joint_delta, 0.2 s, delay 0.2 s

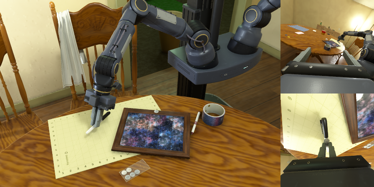R joints -76 -42 -121 68 -56 46 16, 248 -810 47, 22 -40 -89, 88 48 0, 9. L joints 5 25 -4 116 75 73 53, 425 45 209, 12 -99 -7, -96 -13 26, 110. Torso joints 382. Camera 1018 -1019 779, -70 37 -61, 48 88 -2

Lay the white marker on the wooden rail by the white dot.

R485644455673450489844491 L500500500500500499500500
